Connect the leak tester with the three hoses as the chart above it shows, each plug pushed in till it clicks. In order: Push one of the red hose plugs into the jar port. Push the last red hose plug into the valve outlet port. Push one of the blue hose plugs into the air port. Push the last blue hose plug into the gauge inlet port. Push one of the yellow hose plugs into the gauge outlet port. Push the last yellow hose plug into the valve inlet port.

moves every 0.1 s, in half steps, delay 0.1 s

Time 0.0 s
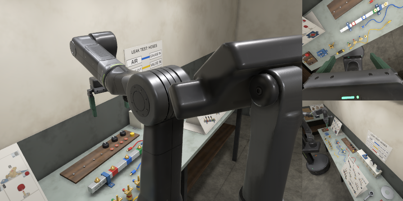C523 R460587435500600500586500551110e501541353

hold
B500498500
B501494502
B502489503
B503483505
B504477507
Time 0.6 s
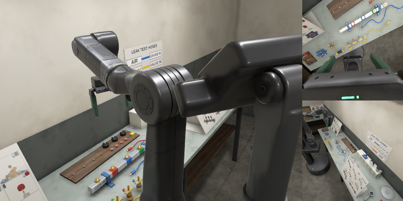C523 R462587437500600500586500552110e504541356

B505471508
B506466509
B507462511
R502500501 B508457513
B509452514
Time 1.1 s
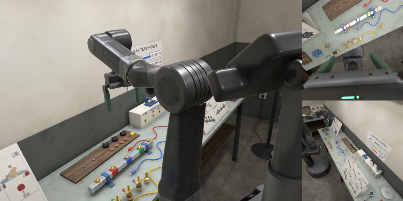C523 R473587448500600500584500555110e518541368

B509447515
B510444516
B511440517
B512437518
B512434519
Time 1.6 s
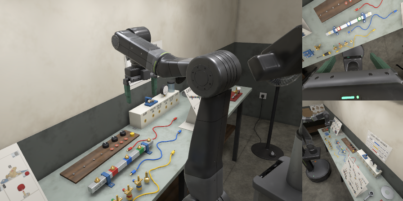C523 R490587466500600500580500560110e540541390

B513432520
B513430521
B514428521
B514427521
B514427521
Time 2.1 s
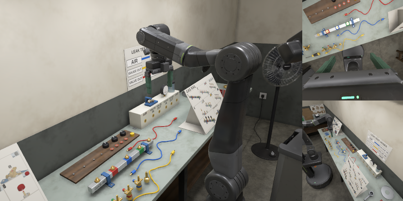C523 R509587491500600500575500566110e564541418

B513426521
B513426521
B514427521
B514429521
B513430520
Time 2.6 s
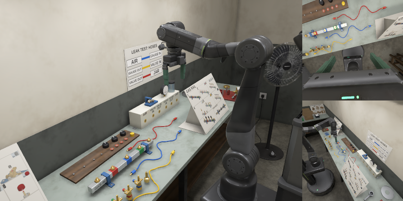C523 R527587517500600500570500572110e587541449

B512432519
B512435519
B512438518
B511441517
B510444516
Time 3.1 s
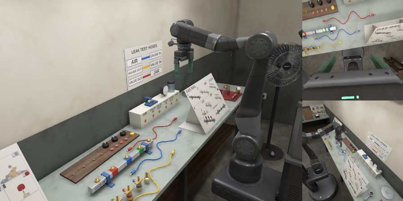C523 R540587542500600500565500576110e606541478

B509448515
B509453514
B508458513
B507462511
B506467509
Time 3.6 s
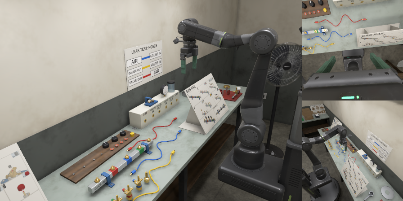C523 R549587560500600500561500579110e618541499

B505472508
B503478506
B502484505
B502490503
hold
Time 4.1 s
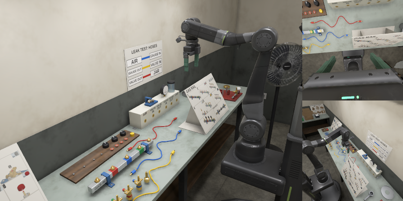C523 R553587568500600500559500581110e623541509

hold
hold
hold
hold
R492520509502512501460
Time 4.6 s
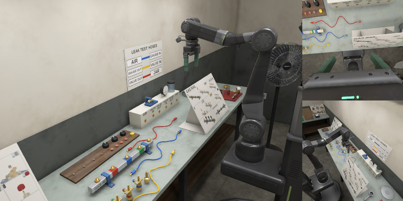C523 R552587568500600500559500581110e622541509

R483546520505526504460
R472574534506542505460
R463592544509554508460
R455602553510562506460
R453604555512564505464
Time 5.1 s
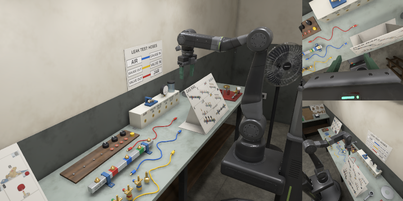C523 R544607577497600507586499551070e616542513

R458600553513560503500
R463596547513556500500
R466600547514558499500
R467608545517562499500
R474608541518560500500
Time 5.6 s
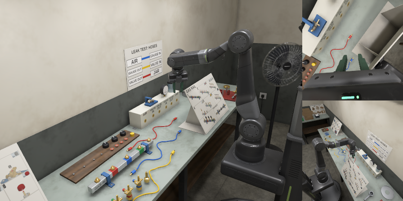C523 R534635591505598519600496497034e597545523

R480604536517556501500
R483606533517556501500
R484606531517556499500
R485588527514548499500
R489560519510534501500
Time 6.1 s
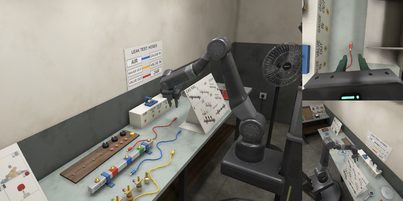C523 R529662599518595527585499448034e577555534

R495530509506518500500
hold
R500498500
R502498501
hold
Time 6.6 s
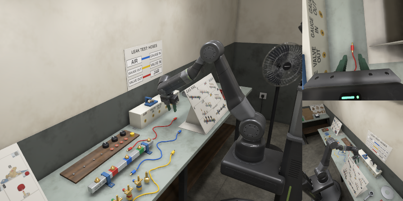C523 R528666601520594528581500441034e573557536

hold
hold
hold
R501498498
R503496497
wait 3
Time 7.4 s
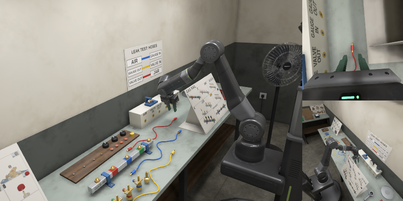C523 R528666601520594528581500442034e573557536

R506524508500504500495
R514550517500508500500
R517570523500510500500
R520574522500508500500
R519564518500506500500
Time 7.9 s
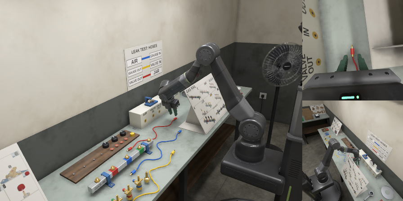C523 R531680605522594526577499437029e567563542

R512546513
R508524506
R504508501
hold
R501498498500500500471
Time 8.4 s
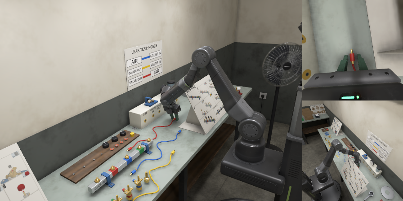C523 R533686607522594526577500436029e565566546

hold
hold
hold
hold
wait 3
R502474501499498502500
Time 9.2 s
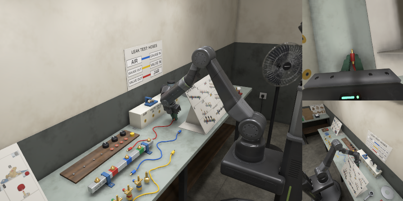C523 R533686607523594526577499436013e565566546

R503450505499494502500
R515438523499480502500
R523444543496462499500
R533460567494442500500
R538480579493430502500
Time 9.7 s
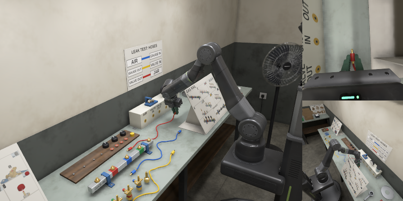C523 R536674614516595527588498453013e575560545

R542494583496424502500
R542498583500422503500
R544498582503422503500
R545498580505422504500
R545500577505422504500
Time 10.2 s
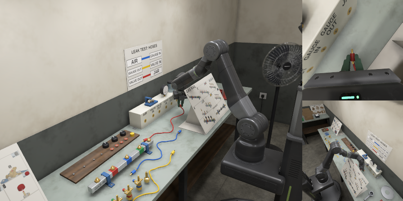C523 R547673636493595529598500522013e585560556

R543502576506422502500
R535504574504428501500
R520506569503438500500
R499510560503456500500
R483512548503472500500
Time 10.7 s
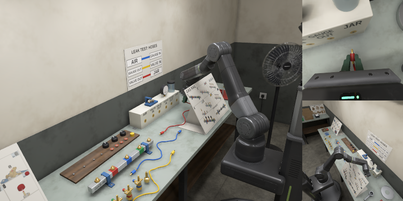C523 R555674657475594522566501575013e590567571

R481510529
R488506511500496500500
R493500502
hold
hold
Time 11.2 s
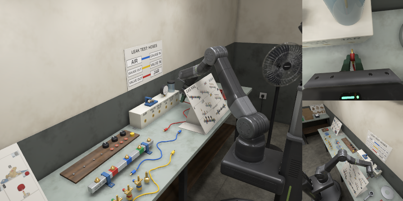C523 R552677663473594520559500581013e588571575

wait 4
R500498494
hold
R500496497
hold
R500498500
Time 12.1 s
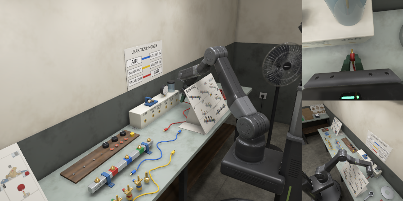C523 R551677662473594520559500581013e588571575

R492498506
R482498511
R481498513
R482498511500498500500
R482496511
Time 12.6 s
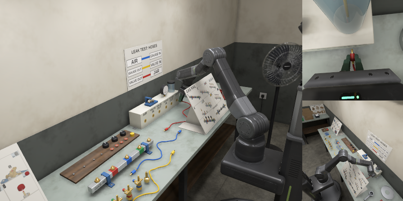C523 R548677666473594519559500581013e586574577

R481498510
R478496510
R476496513
R480498512
hold
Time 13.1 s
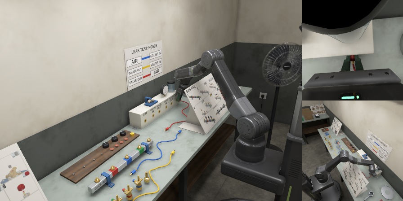C523 R545677668474595518559501581013e584577579

hold
R496496499
R504496493
R504496493
R504496493
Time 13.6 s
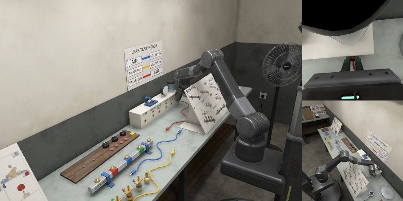C523 R545677668473594520559500581013e585576578

hold
hold
R502496491500500500521
hold
hold
R504496493
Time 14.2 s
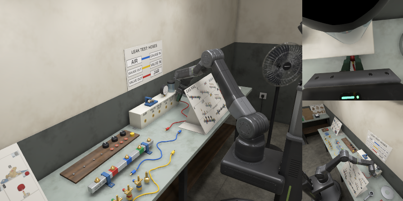C523 R545677668473594520559500581013e585575578

hold
hold
R501488496
R508468491
R509452474500492500500
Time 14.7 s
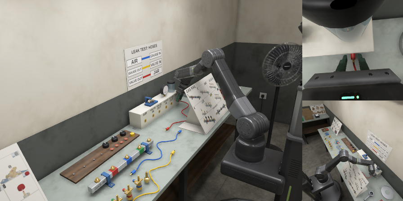C523 R546674667473594520559500581034e586573577

R503446450500482497500
R488458424498468496500
R473476401498454496500
R465492387498444496500
R460498377498440496500
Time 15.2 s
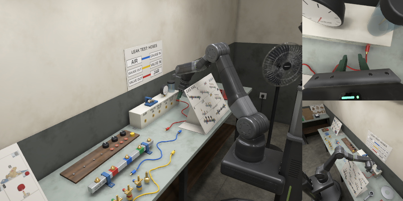C523 R542665646471595509529499596034e588563564

R460500377498440496500
R460500377498440496500
R461498378498440496500
R461498378501440496500
R461500378501440496500
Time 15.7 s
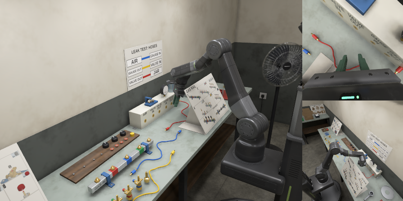C523 R531665613474596493473499596034e585557550

R463500380501440496500
R465500384500440497500
R465498387500442497500
R471500402503450497500
R478500427501464498500
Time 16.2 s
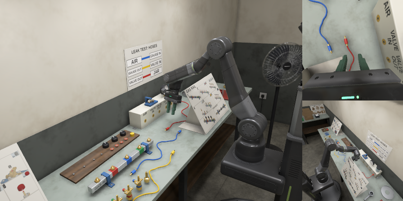C523 R522666583484597484428500569034e582553537

R488498456500478500500
R496498481500490500500
R501498493
hold
hold
hold
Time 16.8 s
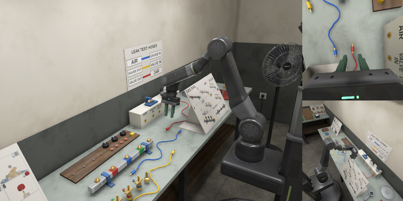C523 R520666577486597483421500562034e582553535

hold
hold
R502500501
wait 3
R500524494500502500495
R496552492500506500500
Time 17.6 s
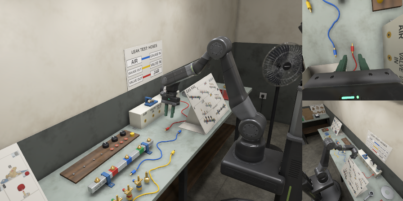C523 R520668577486597483422500562034e580554536

R493572489500508500500
R493576486500508500500
R495566488
R495548490
R497524495
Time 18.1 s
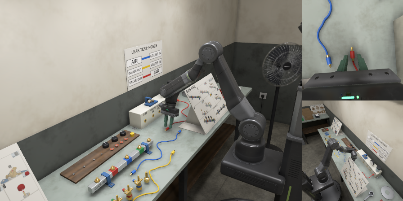C523 R518686574486597483425500566029e571560540

hold
hold
R503498500500500500471
hold
hold
hold
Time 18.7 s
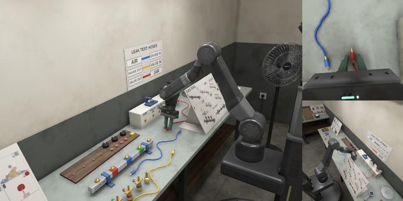C523 R518687574486597483425500566014e570560540

hold
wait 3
R501476498
R500450500500504500500
R501428508500512500500
R500420521500522500500
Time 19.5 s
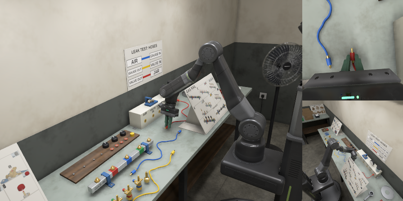C523 R517680575485597483426500568013e575556537

R498428540500542500500
R496446557500560500500
R497468566500570500500
R498484567501572498500
R501494567501574498500
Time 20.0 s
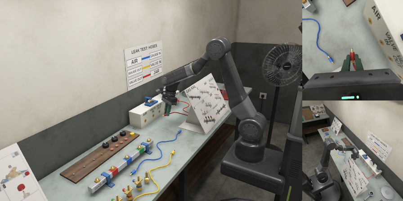C523 R517665588479598492467500594013e581554538

R505502565500574500500
R512512557502574501500
R517522551501574498500
R518532544501570498500
R513542540500562500500
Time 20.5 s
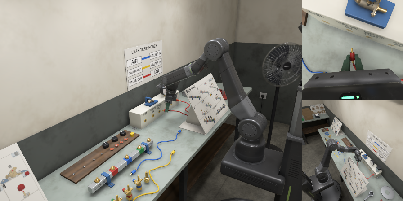C523 R519669604480598507534500594013e578557543

R495540537500542500500
R479530534501524498500
R478518523
R487508510502504501500
R495500503
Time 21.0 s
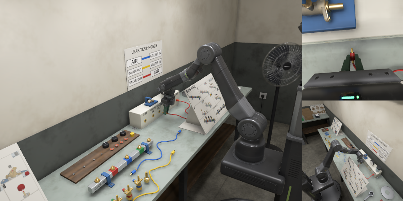C523 R516677613483598512559500581013e572563549

hold
hold
hold
R492498506
R486498514
R484498516
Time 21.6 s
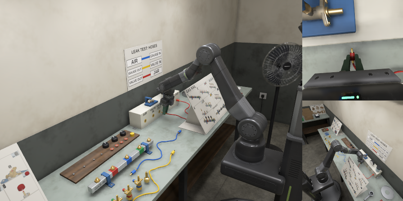C523 R514677614483598513559500581013e570564550

R485498511
R485498511
R482498511
R477498515
R477498515
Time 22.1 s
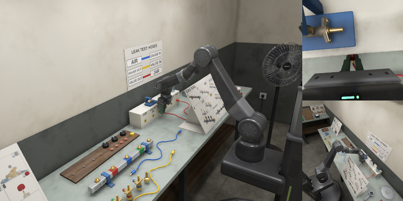C523 R511677617484598512559500581013e568567552

R479500516
hold
hold
R495498503
R503498497
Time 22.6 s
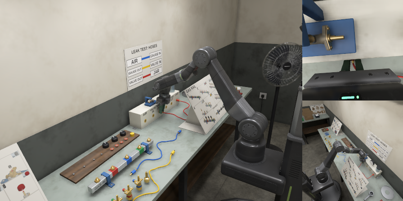C523 R510677618484598511559500581013e567567552

R504498495
R504498495
hold
hold
R504498495500500500521
hold
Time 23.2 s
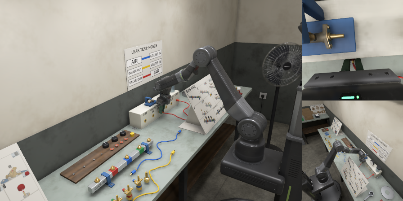C523 R509677618483598513559500581013e568566552

hold
hold
hold
hold
R503486497
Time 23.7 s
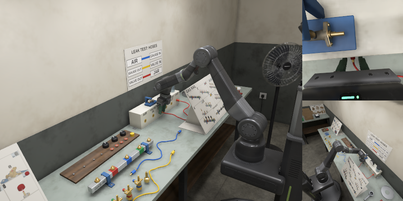C523 R510677617483598513559500581034e568566551

R506464492500498500500
R506448474500494500500
R500444450502486501500
R489458420503476500500
R477478394503468497500
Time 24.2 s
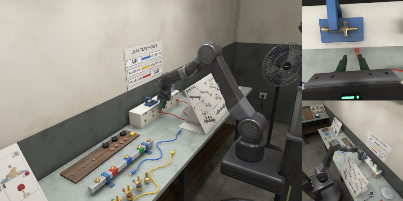C523 R510666607481597512551499586034e574559543

R470494378503462497500
R467498372503460500500
R467496372503458500500
R469496372503458500500
R469496372502460501500
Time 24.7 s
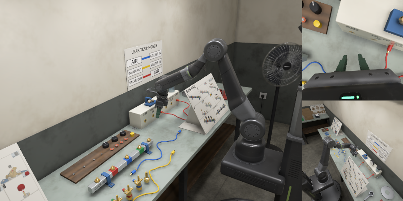C523 R501665574479597508516495599034e576554527

R469494372500460500500
R469494372501458498500
R468494374503458500500
R471492376502460501500
R473492383500464503500
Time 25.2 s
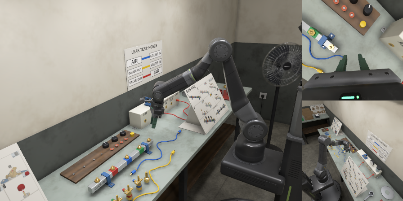C523 R492664540478597502478493597034e576552514

R472496390500466503500
R471498392503466503500
R471500395503466503500
R473502396502466501500
R472504397500466503500
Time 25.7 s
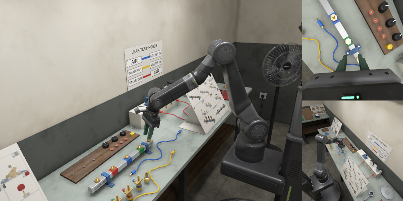C523 R485664510476597497449490585034e574553504

R471506395502466504500
R471504392502464504500
R471506386502462501500
R474504397502466501500
R481502421500474503500
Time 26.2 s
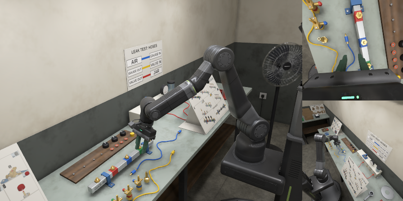C523 R477666481476597492424487564034e568558492

R490498453499484502500
R497498479
R501498496499498502500
hold
R502498501
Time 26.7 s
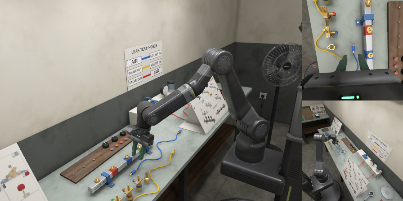C523 R475666475476597490420486558034e567559490

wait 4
R503496503
hold
hold
hold
R496524499500500500495
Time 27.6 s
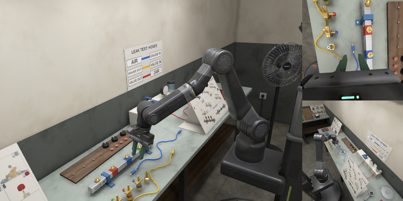C523 R475665475476596490420486558034e567559490

R487552497
R481572494
R481576494
R485566496
R490548497
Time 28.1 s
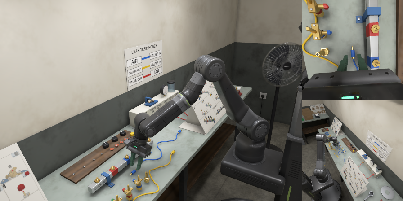C523 R470683473476597490420486558029e556567486

R496522499
R500506500
R502500501500502500471
hold
hold
